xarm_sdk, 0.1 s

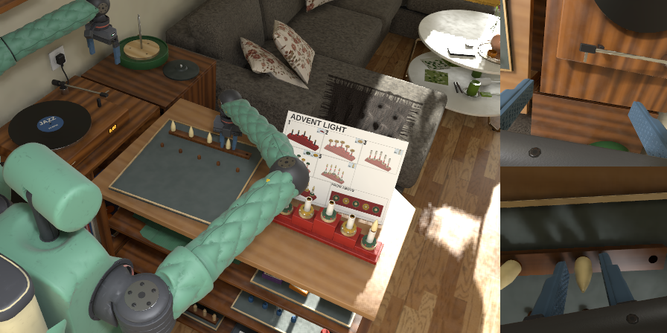R 928 36 37, 0 0 -100, 29 -96 0, 36. L 859 545 290, 0 0 -100, 0 100 0, 110. Camera -398 -708 1361, 66 32 -69, 49 -87 6
right.set_servo_cartesian([927.7, 35.8, 36.8, 179.9, 0.0, 16.9])
right.set_gripper_position(276)
left.set_servo_cartesian([859.4, 545.4, 290.2, -180.0, -0.1, 180.0])
left.set_gripper_position(850)

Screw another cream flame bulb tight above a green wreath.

right.set_servo_cartesian([927.7, 36.0, 37.0, 179.9, 0.1, 17.4])
right.set_gripper_position(67)
left.set_servo_cartesian([859.5, 545.4, 290.0, -179.9, -0.2, 180.0])
